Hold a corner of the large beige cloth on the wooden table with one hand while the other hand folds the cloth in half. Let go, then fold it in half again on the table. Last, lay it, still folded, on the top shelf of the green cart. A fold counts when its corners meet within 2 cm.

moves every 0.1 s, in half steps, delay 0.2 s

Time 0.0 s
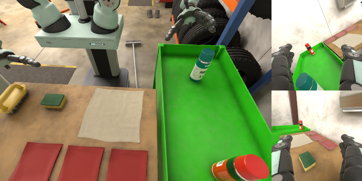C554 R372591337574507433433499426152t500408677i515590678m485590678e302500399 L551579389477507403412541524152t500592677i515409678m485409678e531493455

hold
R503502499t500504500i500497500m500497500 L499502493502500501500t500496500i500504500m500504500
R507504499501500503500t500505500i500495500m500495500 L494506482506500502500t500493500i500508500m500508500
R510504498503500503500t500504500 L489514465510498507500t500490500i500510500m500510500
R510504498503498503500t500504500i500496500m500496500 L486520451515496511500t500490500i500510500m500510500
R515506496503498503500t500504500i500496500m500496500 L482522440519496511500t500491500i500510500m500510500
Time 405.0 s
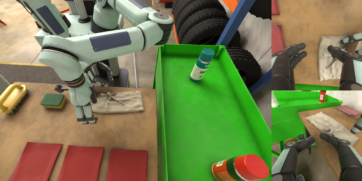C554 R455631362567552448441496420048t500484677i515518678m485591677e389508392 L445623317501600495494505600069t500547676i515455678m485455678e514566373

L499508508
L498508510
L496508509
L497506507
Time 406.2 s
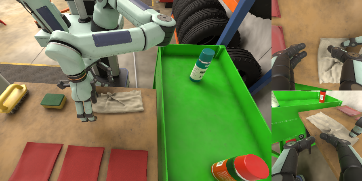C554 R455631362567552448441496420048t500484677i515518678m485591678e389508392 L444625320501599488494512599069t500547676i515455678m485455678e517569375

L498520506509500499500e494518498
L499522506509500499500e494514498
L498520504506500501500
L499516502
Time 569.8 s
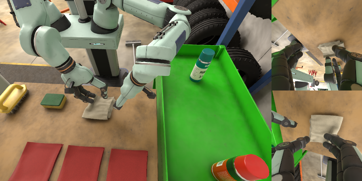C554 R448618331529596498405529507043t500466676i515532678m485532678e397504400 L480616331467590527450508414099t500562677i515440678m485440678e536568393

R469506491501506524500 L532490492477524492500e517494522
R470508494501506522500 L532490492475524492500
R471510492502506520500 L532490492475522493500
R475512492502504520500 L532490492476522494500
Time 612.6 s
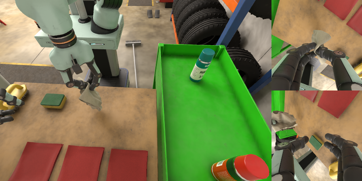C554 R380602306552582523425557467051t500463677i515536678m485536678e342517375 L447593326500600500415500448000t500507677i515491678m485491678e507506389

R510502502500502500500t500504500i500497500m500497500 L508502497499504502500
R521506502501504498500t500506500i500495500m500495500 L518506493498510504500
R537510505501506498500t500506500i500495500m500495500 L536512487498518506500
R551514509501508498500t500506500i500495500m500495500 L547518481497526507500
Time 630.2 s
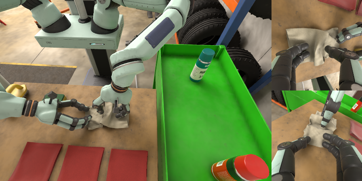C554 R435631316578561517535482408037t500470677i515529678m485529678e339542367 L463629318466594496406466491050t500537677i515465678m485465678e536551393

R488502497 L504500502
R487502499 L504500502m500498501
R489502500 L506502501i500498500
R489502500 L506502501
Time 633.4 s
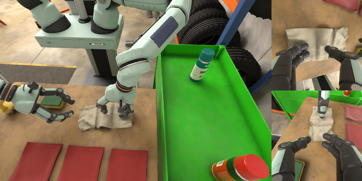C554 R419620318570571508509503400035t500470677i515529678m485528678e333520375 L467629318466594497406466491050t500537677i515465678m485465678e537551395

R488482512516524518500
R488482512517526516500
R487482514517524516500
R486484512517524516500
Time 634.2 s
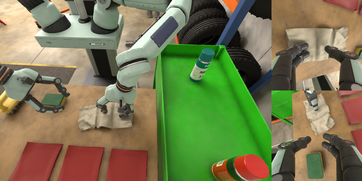C554 R413613323554584505471524407035t500470677i515529678m485528678e345502384 L467629318466594497406466491050t500537677i515465678m485465678e537551395

hold
R500500500
Lm500498501
R499500502500502500500t500498500i500502500m500502500 L500498500t500503500i500496501m500495501
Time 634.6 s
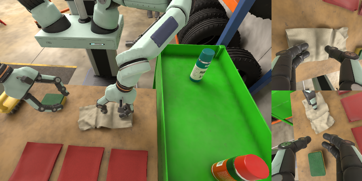C554 R413613324553585505468525409035t500470677i515529678m485528678e347501386 L467629318466594497406466491050t500537677i515465678m485465678e537551395

R500498504501506498500t500494500i500505500m500506500 L500494500t500506500i500491501m500491501
R498496510503512497500t500491500i500508500m500509500 L500486500t500509500i500487500m500486500
R497496518506520496500t500490500i500510500m500510500 L498476499t500510500i500485499m500484499
R496494524506528496500 L496468500501500498500i500493499m500493499
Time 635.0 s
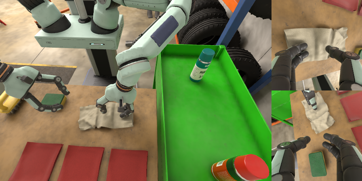C554 R413612325553585504465526410043t500466677i515532678m485532678e347500386 L467628318466594497406466491060t500541677i515459679m485459679e537550395

R495494526507530494500 L493466501501500494500i500499500m500500499
R495492526507532494500 L487466501501498487500t500501500i500503500m500503500
R495492526507532494500 L479468498502498481500
R496492529507532494500 L473470497503500477500
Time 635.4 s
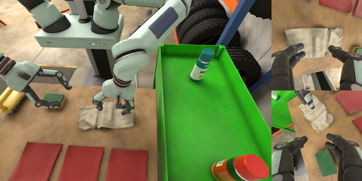C554 R412611329556583498451531418059t500459677i515540678m485540678e344495390 L467622318468595497406468491077t500549677i515449678m485449678e536545395

R496492529509532495500 L472472499503500473500m500501500e446448464
R497494527509532495500 L472472499503498473500
R499494528507532494500 L474474500502498475500
R497492527507532494500 L478478499501500478500
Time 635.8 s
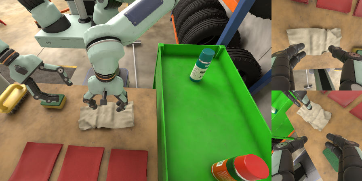C554 R411610334558581489435537434059t500458677i515540678m485540678e340490396 L462616318483599498402483490075t500549677i515452678m485451678e527534389

R497492527507530494500 L485486500502500486500
R497494523507526494500 L491492501501500492500
R497496516506518496500
R498498510503510497500
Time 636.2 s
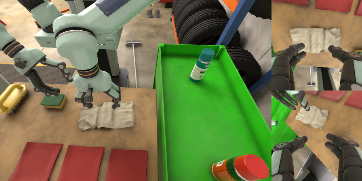C554 R411608340557579479422544455059t500458677i515541678m485540678e336486400 L458612318499600500401499489075t500549677i515452678m485452678e517526383

hold
R499500502500502500500
hold
hold
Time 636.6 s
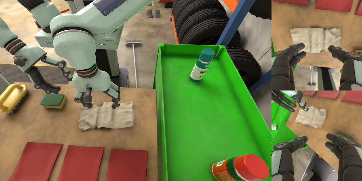C554 R410608342557579476420546461059t500458677i515541678m485540678e333485402 L458611318500600500401500489075t500549677i515452678m485452678e516525383

hold
L500508500
L503518499
L504536500500502500500
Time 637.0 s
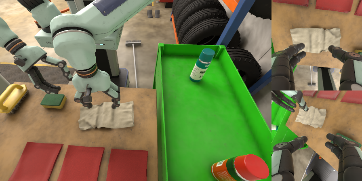C554 R410608342557579476420546462059t500458677i515541678m485540678e333485402 L458611318500600500401499489075t500549677i515452678m485452678e516525383

L505550498500504500500e508534491
L505556498500504500500e509542489
L505554498e508540491
L503544497500502500500e506532492
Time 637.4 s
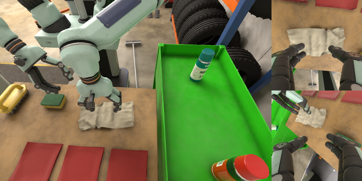C554 R410608342557579476420546462059t500458677i515541678m485540678e333485402 L458618318500600500400500490075t500549677i515452678m485452678e517529382

L501534498
L500526500
L499522502
L502514501
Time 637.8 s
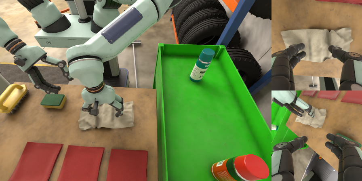C554 R410608342557579476420546462059t500458677i515541678m485540678e333485402 L459629317500600501400500492075t500549677i515452678m485452678e518536380

L500510500
hold
hold
hold
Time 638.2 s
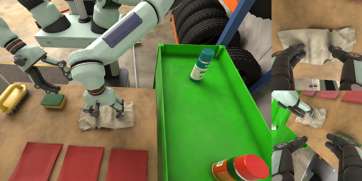C554 R410608342557579476420546462059t500458677i515541678m485540678e333485402 L459631317500600500400500492075t500549677i515452678m485452678e518538379

L497502501t500496500i500503500m500503500
L494502499t500495500i500505500m500505500
L492502499t500495500
L491502501t500495500i500505500m500505500
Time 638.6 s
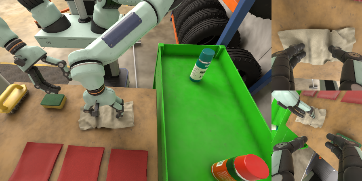C554 R410608342557579476420546462059t500458677i515541678m485540678e333485402 L459631317500600500400500492072t500548677i515453678m485453678e518538379

L493502501t500495500i500505500m500505500
L494502499t500495500i500505500m500505500
L494502499t500495500i500505500m500505500
L491502501t500495499i500505500m500505500
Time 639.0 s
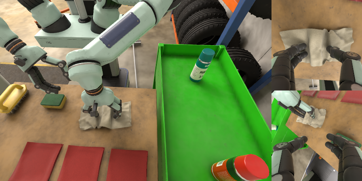C554 R410608342557579476420546462059t500458677i515541678m485540678e333485402 L457631317500600500400500492061t500542677i515458678m485458678e517538378

L491502501t500495499i500504500m500504500
L494502499t500495500i500504500m500504500
L494502499i500504500m500504500
L491502501t500496500i500504500m500504500
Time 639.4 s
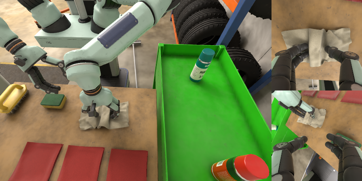C554 R410608342557579476420546462059t500458677i515541678m485540678e333485402 L456632317500600500400500492050t500536676i515463678m485463678e516538378

L491502501t500495500i500504500m500504500
L491502501i500504500m500504500
L494502499t500496500i500504500m500504500
L494502499t500496500i500504500m500504500
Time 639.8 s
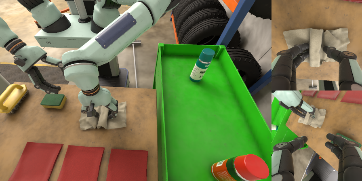C554 R410608342557579476420546462059t500458677i515541678m485540678e333485402 L455632317500600500400500492040t500530676i515468678m485468678e515538377

L494502499t500496500i500504500m500504500
L491502501t500496501i500504501m500504501
L493502501t500496501i500504501m500504501
L494502499t500496500i500504500m500504500e499508497
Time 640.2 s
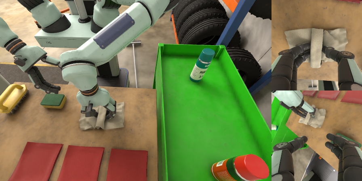C554 R410608342557579476420546462059t500458677i515541678m485540678e333485402 L453632317500600500400500492030t500525676i515473678m485473678e514538376

L494502499t500495500i500505500m500505500
L494502499500500500500t500495500i500505500m500505500
L494502499t500495500i500505500m500505500
L492502499t500495500i500505500m500505500
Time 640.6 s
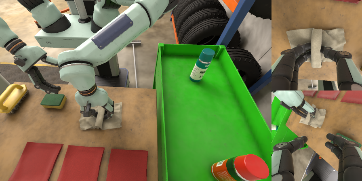C554 R410608342557579476420546462059t500458677i515541678m485540678e333485402 L452631316500600500400500492019t500519677i515478678m485478678e514539376

L494502499t500495500i500505500m500505500
L496502500t500495500i500505500m500505500
L497502501t500495500i500505500m500505500
Lt500496500i500505500m500505500
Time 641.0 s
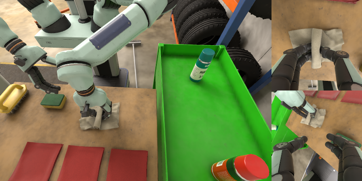C554 R410608342557579476420546462059t500458677i515541678m485540678e333485402 L450631316500600500400500492006t500513676i515484678m485484678e513539375

Lt500496500i500505500m500505500
Lt500495500i500505500m500505500
Lt500499500i500506500m500506500
L500504500t500500499i500507499m500507499
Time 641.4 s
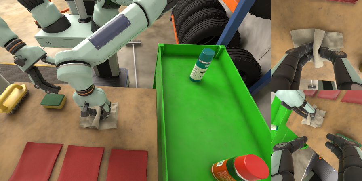C554 R410608342557579476420546462059t500458677i515541678m485540678e333485402 L450631316500600500400500492000t500509677i515488678m485488678e513538375

Li500503499m500508499
Lt500493497i500506497m500506497
Lt500481492i500513494m500512494
Lt500472486i500521490m500519490
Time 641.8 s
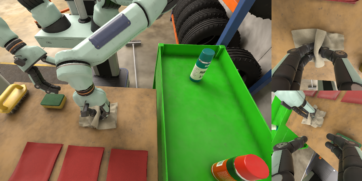C554 R410608342557579476420546462059t500458677i515541678m485540678e333485402 L450631316500600500400500492000t500512677i515491679m485492679e513538375

Lt500470483i500523488m500523488
hold
hold
hold
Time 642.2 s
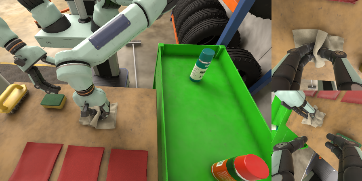C554 R410608342557579476420546462059t500458677i515541678m485540678e333485402 L450631316500600500400500492000t500509677i515491678m485492678e513538375

hold
hold
hold
hold
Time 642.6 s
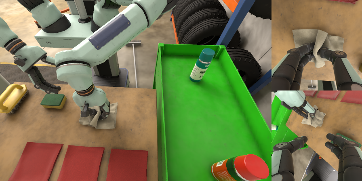C554 R410608342557579476420546462059t500458677i515541678m485540678e333485402 L450631316500600500400500492000t500509677i515491678m485492678e513538375

hold
hold
hold
hold
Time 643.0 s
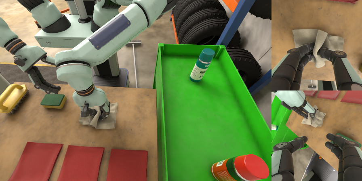C554 R410608342557579476420546462059t500458677i515541678m485540678e333485402 L450631316500600500400500492000t500509677i515491678m485492678e513538375

hold
hold
hold
hold
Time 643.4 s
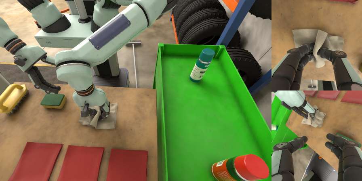C554 R410608342557579476420546462059t500458677i515541678m485540678e333485402 L450631316500600500400500492000t500509677i515491678m485492678e513538375

hold
hold
hold
hold
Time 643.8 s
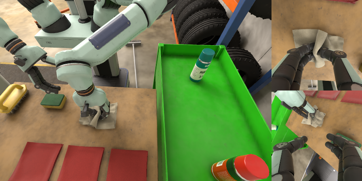C554 R410608342557579476420546462059t500458677i515541678m485540678e333485402 L450631316500600500400500492000t500509677i515491678m485492678e513538375

hold
hold
hold
hold
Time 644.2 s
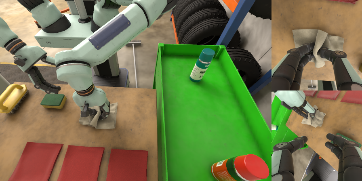C554 R410608342557579476420546462059t500458677i515541678m485540678e333485402 L450631316500600500400500492000t500509677i515491678m485492678e513538375

hold
hold
hold
hold
